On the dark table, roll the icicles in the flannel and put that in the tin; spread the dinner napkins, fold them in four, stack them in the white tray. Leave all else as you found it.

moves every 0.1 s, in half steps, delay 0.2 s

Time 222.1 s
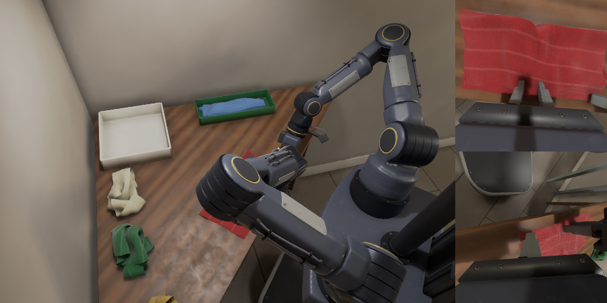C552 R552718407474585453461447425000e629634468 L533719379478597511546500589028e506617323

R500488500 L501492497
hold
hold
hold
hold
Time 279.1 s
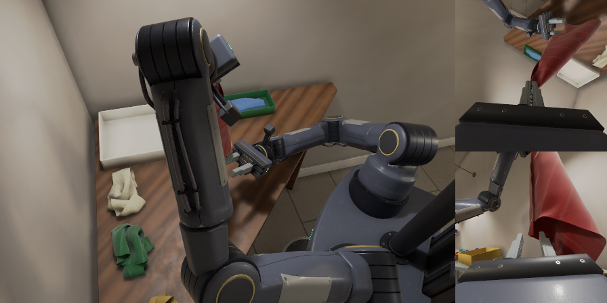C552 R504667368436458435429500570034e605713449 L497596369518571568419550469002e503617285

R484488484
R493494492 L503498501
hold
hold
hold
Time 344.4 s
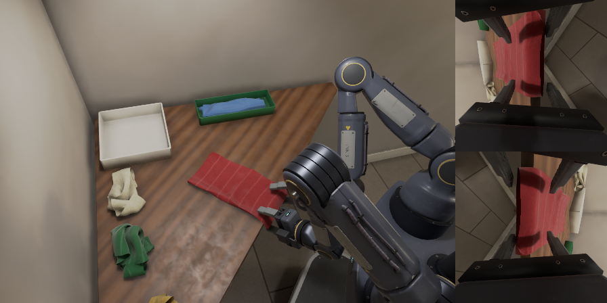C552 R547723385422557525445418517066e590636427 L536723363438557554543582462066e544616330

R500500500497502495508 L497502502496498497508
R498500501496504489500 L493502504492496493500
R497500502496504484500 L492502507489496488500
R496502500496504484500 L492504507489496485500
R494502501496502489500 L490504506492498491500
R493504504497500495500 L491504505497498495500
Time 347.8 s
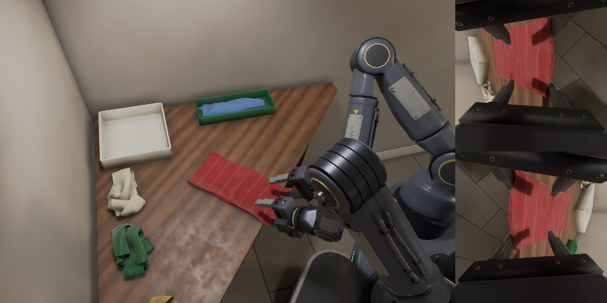C552 R547715385431568524436427523067e597621426 L535715364443568546552573457070e551601321

R503502498500500500496 L503502498500500500496
R503500498500500500496 L503502498
R503498498500500500496 L503500496500500500496
R502498499500500500496
R502498499500500500496 L502498499500500500496
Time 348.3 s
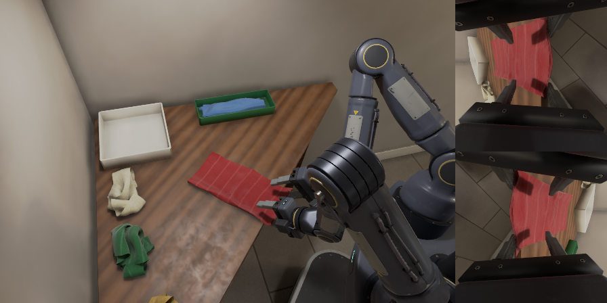C552 R547716384431568524436427523058e596621426 L536716364443568546553573457058e550602321

R500500500500500500496
R502500499500500500496 L500498500500500500496
R502498499502500499496
R502498499501500502496 L502500499500500500496
R500498500501500502496 L502500499
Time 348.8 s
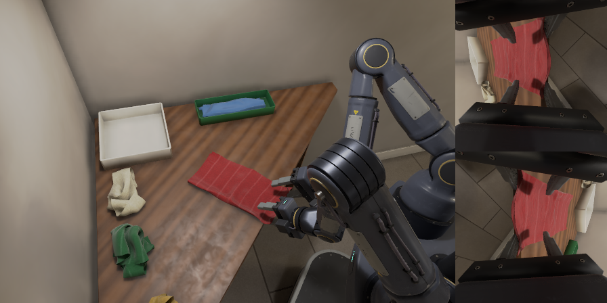C552 R547716385431568524435427523047e596621425 L535716364443568546553573457050e550601321

R502500499500502500496 L502498499501500502496
R502498499500500500496
R502498499500500500496 L502498499500500500496
R502498499500500500496
R501500497500500500496 L500500500500500500496
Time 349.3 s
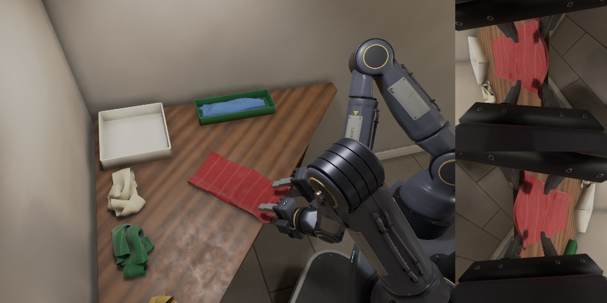C552 R547716385431568524436427523038e596621425 L536716364443568546552574457038e550602321

R500500500500500500496
R500498500500500500496 L501498497500500500496
R502498499500500500496
R502498499500500500496 L502498499500500500496
R502498499500500500496
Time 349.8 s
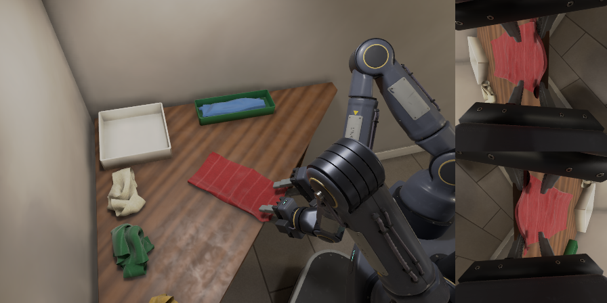C552 R547716385431568524436427523027e596621426 L535716364443568546552573457030e550602321

R502498499500500500496 L502500499500500500496
R501500497500500500496 L502500499
R501500497500500500496 L502498499500500500496
R502498499501500502496
R502498499501500502496 L502498499500500500496
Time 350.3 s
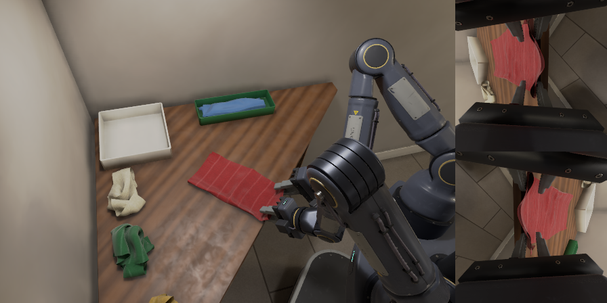C552 R547716384431568524436427523018e596621425 L536716364443568546553573457018e550602321

R502500499500500500496
R500498500500500500496 L502500499500500500496
R500498500500500500497
R502498499500500500497 L500498500501500502497
hold
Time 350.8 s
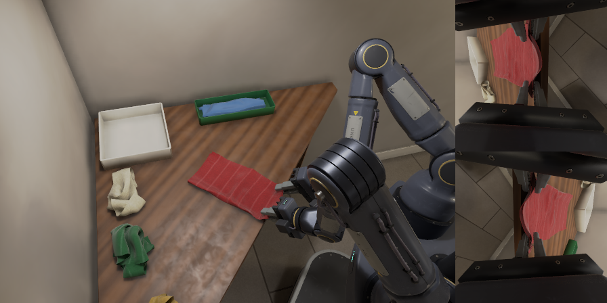C552 R547716385431568524436427523007e596621425 L536716364443568546553573457010e550602321

R502500499500500500497 L502500499500500500497
hold
hold
hold
hold
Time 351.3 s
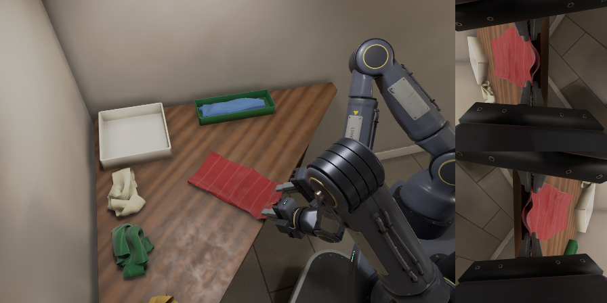C552 R547716385431568524436427523002e596621426 L536716364443568546552573457002e550602321

R502498499500500500505 L501498497500500500505
Le505496502
R498486501497502499500 L497486499503498496500
R497472504491506500500 L497472502505494493500
R494460506487510501500 L491460500506490490500
R491454509486510499500 L488454502506490485500
R484446512488506495500 L482446508504492486500
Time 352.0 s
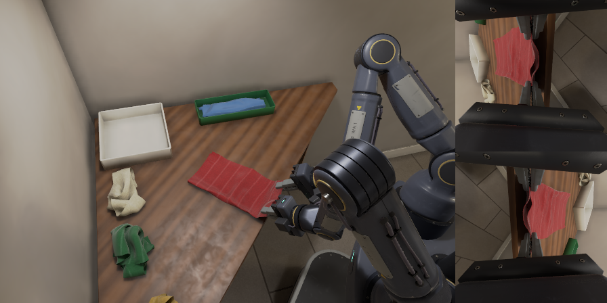C552 R547712385432569523437428528002e599618426 L535712364444569546557572460002e552599318

R477438515492502493500 L476438511499496489500
R471434518495500491500 L472434516497498490500
R469434518498498492500 L472436516498498492500e565460477
R474444515499498494500 L476446514497498495500e561470494
R482458513497500495500 L483458510497498495500e549480502
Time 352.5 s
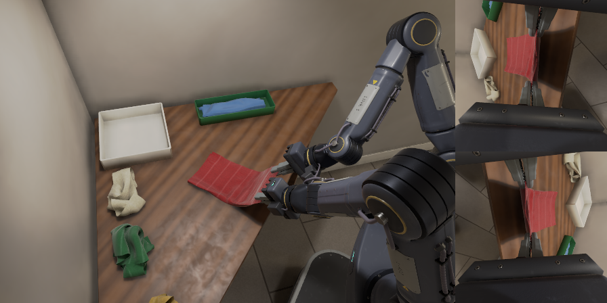C552 R541696390437575520434434536002e614603425 L528696367450575544566565464002e563586304

R483464510497500495500 L484464509498498497500e545484507
R484468509 L484466509498498497500e535490505
R483464510498498497500 L484462512498498497500e507494484
R480458513497498495500 L483458514498498497500e478500464
R477456515499498494500 L482456513499498494500e467504457
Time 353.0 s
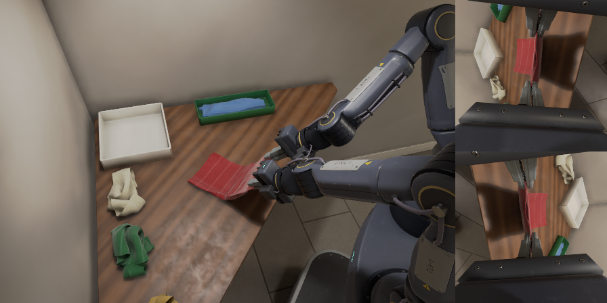C552 R534684393440578517430439537002e623595421 L522684371453578541570562463002e576579302

R471452518501494497500 L482452513499494494500e477504467
R465442524503488498500 L478444517501488497500
R463438528504484500500 L476442523503484498500
R461440529504482500500 L476444523504482500500
R458440528504482500500e494520522 L476442523503482501500
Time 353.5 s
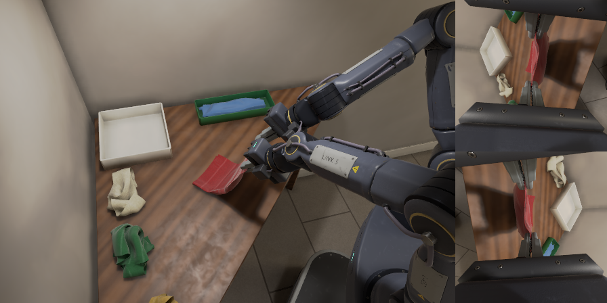C552 R526671399442580513426441532002e626594422 L517671375453580538574559469002e572580294

R458442528504484500500 L475440525502484499500
R459442530504484500500 L477442524503484498500
R461440529504484500500 L479442523504482500500
R463442528504482500500 L483442523504480503500
R465442527506478503500 L489442525505478504500
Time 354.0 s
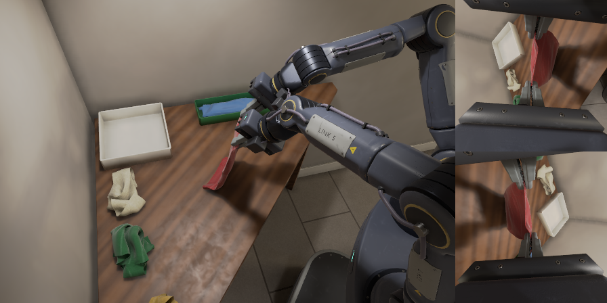C552 R514654408441580506421441516002e623600427 L509654383447579532579559485002e571580297

R470446524507474508500 L495444524504474507500
R474446524508470509500 L500444525505470509500
R477448524508470509500 L506446527506468510500
R476448523506470510500 L507448524506468510500
R481458515505476509500 L507460517505476509500
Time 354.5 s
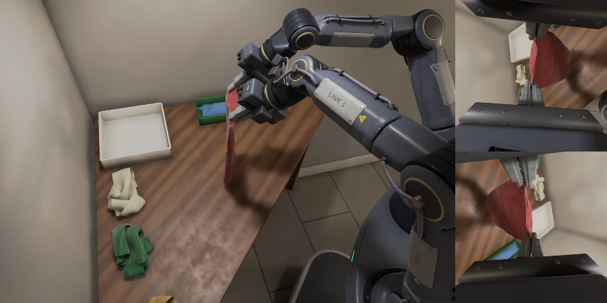C552 R505639415436577495423436492002e619605430 L508639390436574520577564508002e575581307

R487470510506484506500 L504470511502484508500
R493484504505492504500 L502484503500490504500
R497494499 L502494499501496502500
R501498497
hold
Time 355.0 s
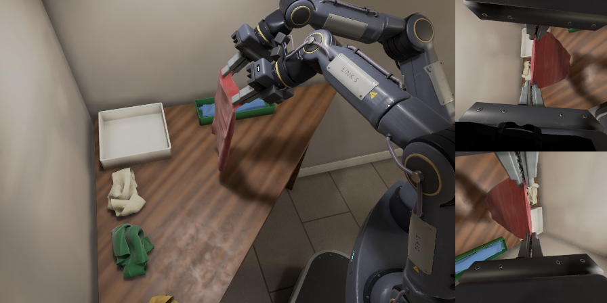C552 R502632418434574489428433480002e616608431 L509632394430570512571567520002e578582314

hold
hold
hold
hold
hold
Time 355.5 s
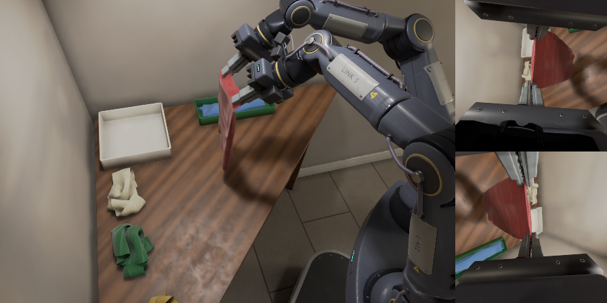C552 R502632418434574489428433480002e616608431 L509632393430570512571567520002e578582314

hold
hold
hold
hold
hold
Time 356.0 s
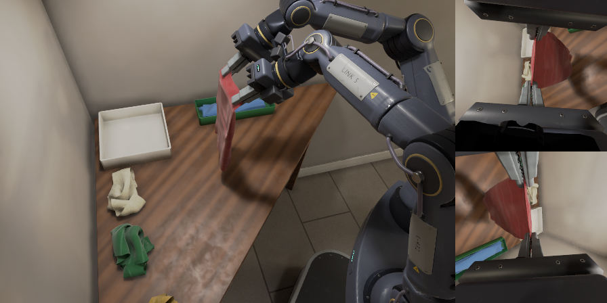C552 R502632418434574489428433480002e616608431 L508632393430570512571567520002e578582314

hold
hold
hold
hold
hold
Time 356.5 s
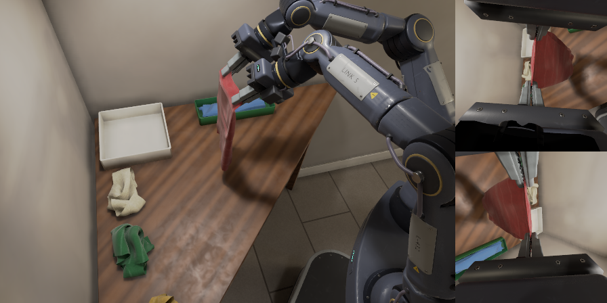C552 R502632418434574489428433480002e616608431 L508632393430570512571567520002e578582314

B502500500
B510500500
B522500500
B535500500
B545500500
R499500498500498500500 L500500500 B553500500
B557500500
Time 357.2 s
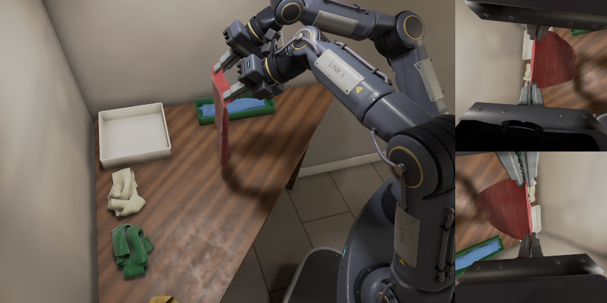C552 R494632422434574489429433480002e608608436 L501632398430570512571568520002e571582318

B561500500
B561500500
B557500500
B551500500
B542500500
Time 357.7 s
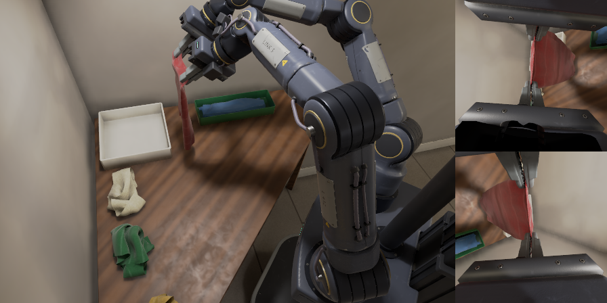C552 R466633438434574488429433480002e581609451 L473633414430571512571567520002e543582334

B531500500
B520500500
hold
hold
hold
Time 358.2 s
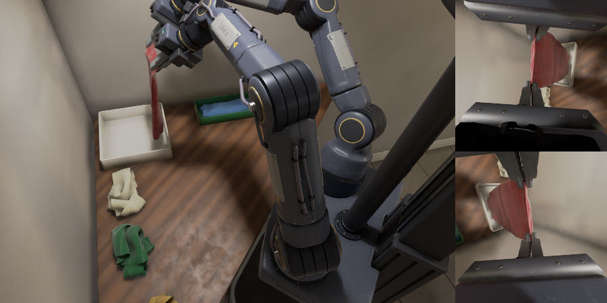C552 R448632448434574488429433480002e563608462 L455632424430570512571567520002e525582343

hold
hold
hold
hold
hold
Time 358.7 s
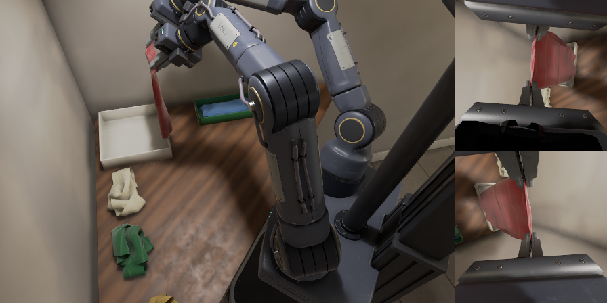C552 R448632448434574488429433480002e563608462 L455632424430570512571567520002e525582344

hold
hold
hold
hold
hold
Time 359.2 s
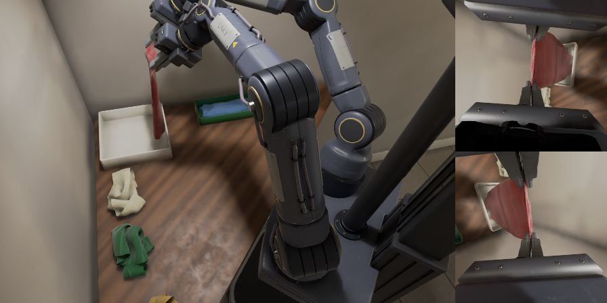C552 R448632448434574488429433480002e563608462 L455632424430570512571567520002e525582344

hold
hold
hold
hold
hold
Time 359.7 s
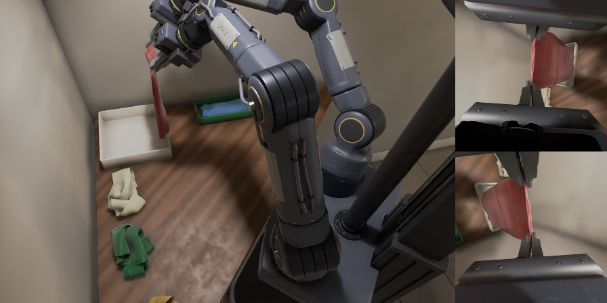C552 R448632448434574488429433480002e563608462 L455632424430570512571567520002e525582344

hold
hold
hold
R501502497 L501502497
R500514500 L499514498
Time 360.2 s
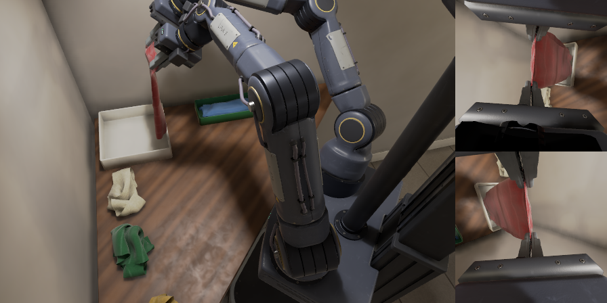C552 R448632448434574488429433480002e563608462 L455632424430570512571567520002e525582344

R497528502 L497528502
R495538503 L495538503502500499500
R495542503 L494542501
R487540498 L486540496
R477534492 L480534493
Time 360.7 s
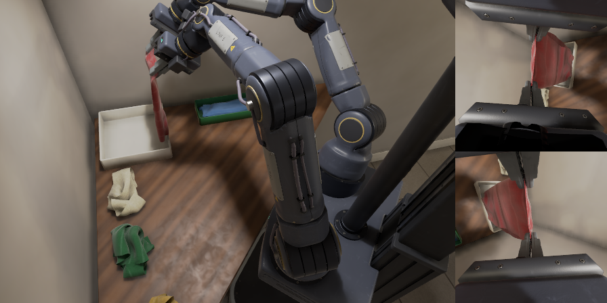C552 R447639449434574488429433480002e563610463 L454639424430571512571567520002e524583345

R469528490 L471526489
R466520489 L467522486
R465518487 L464520486
R465520487 L465520487
R465524487501502502500 L466522489
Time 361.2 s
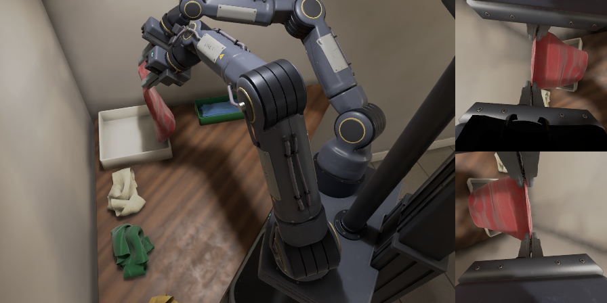C552 R439648447434574488429433480002e557614463 L446648423430571513572567520002e521585347

R466528489 L465528487499500503500
R468530488500500504500 L468530488
R468530488 L471530489500500504500
R469530490500500504500 L468530488500500504500
R468532488 L467532486500500504500
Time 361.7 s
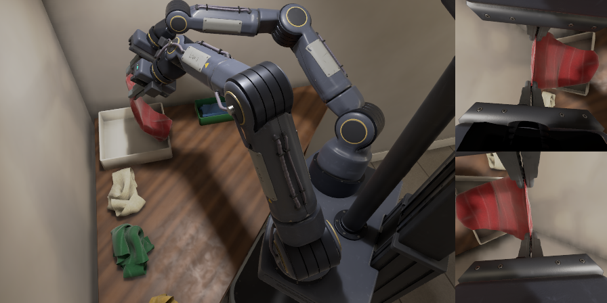C552 R430656444432573489430432480002e548620459 L437656420430570512571568520002e516588349

R469530490497500504500 L469532490499500503500
R468532488498500505500 L469532490498500505500
R469532490498500505500 L468532488498500505500
R471532489500500504500e472536491 L471530489498500505500
R471530489500500504500 L471530489
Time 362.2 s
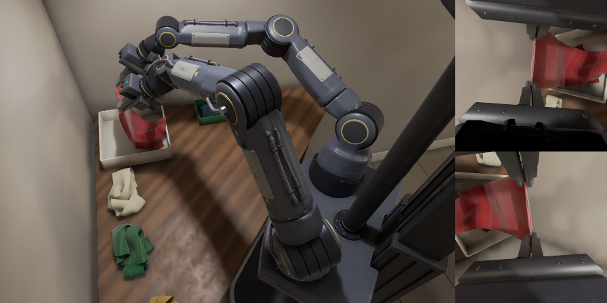C552 R420665442430570487432429481002e540626457 L427665417427567512568571519002e513591353

R470530492498502505500 L472530491500500504500
R473528492498500505500 L474530490498500505500
R476526490498500505500 L476526490498500505500
R476526490498500505500 L476526490500500504500
R477526492500500504500 L476526490500500504500
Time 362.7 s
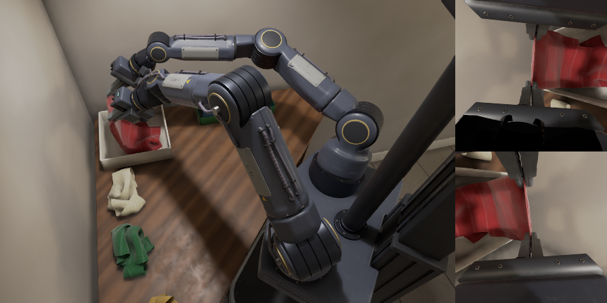C552 R412674440427567487435426482002e534635454 L419674415424564511565574518002e509596357

R480524493500500504500 L477524492498500505500
R483520494500500504500 L483518494
R490510494 L491510496
R498500497
hold
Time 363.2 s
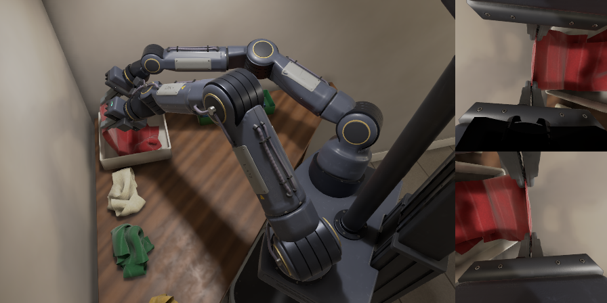C552 R406681438425564486438424482002e529642450 L413681413422562510562576517002e506601362

hold
hold
hold
R503498498 L503496498
hold
hold
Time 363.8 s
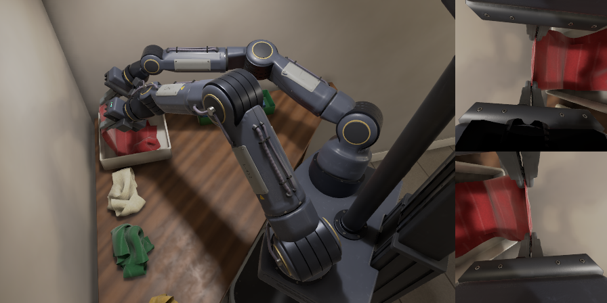C552 R406681438425564486438424482002e529642450 L413681413422562510562576517002e506601362

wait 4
R513484502 L514486501
R526470506501500497500 L526472506502500499500
R537458509502500495500 L537458509503500496500
R543454508 L542454509502500495500
R544452510502500495500 L544450510502500495500
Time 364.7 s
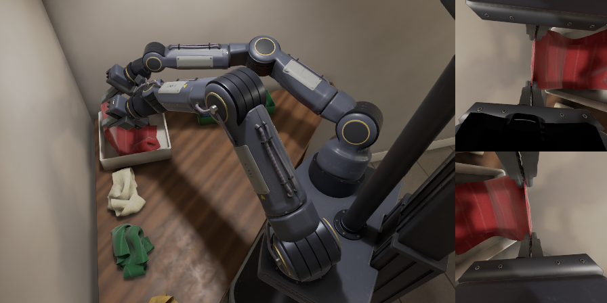C552 R408678438425565486437424482002e531639452 L415678414422562511563576518002e508599361

R545448511502500495500 L545448511500500496500
R547448510502500495500 L545450511500500496500
R545452511502500495500e532474516 L545452511502500495500
R544450510 L544450510502500495500
R545450511502500495500 L545448511502500495500
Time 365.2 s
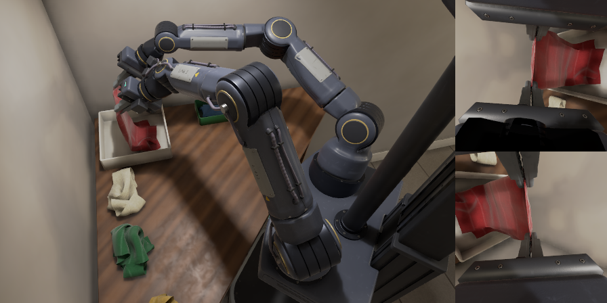C552 R420665442428569488434427481002e541627457 L427665417425565511566573518002e513592354

R545448511502500495500 L545450511
R544450510502500495500 L545450511503500496500
R545454511 L545454511503500496500
R544462510501500497500 L544460510501500497500
R543468511501500497500 L543468511501500497500
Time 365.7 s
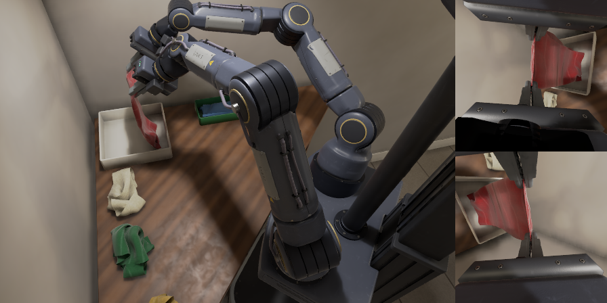C552 R434650445432572489430431481002e552617461 L441650421428569513570569520002e520586347

R539474508501500497500 L539474508501500497500
R539480508 L539480508
R539482508 L540482510
R536482507501498497500 L536482507501500497500
R529486507 L528486505
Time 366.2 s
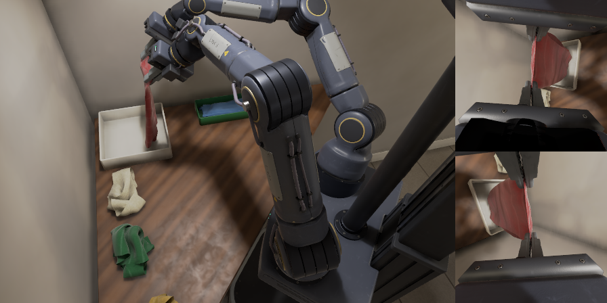C552 R444643448433573489429432480002e560612463 L451643424430570513571568520002e523584346

R517492502 L515492503
R506496499 L506496499
hold
L501498497
hold
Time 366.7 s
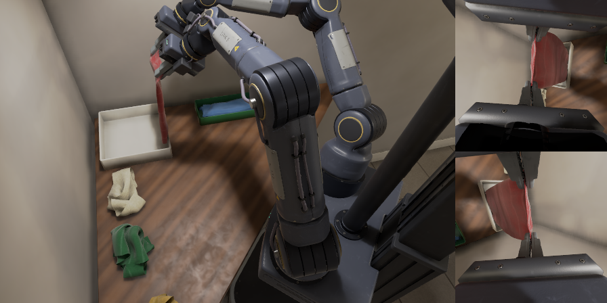C552 R450640450434574489428433480002e566609464 L457640426431571513572567520002e525583346

hold
hold
hold
hold
hold
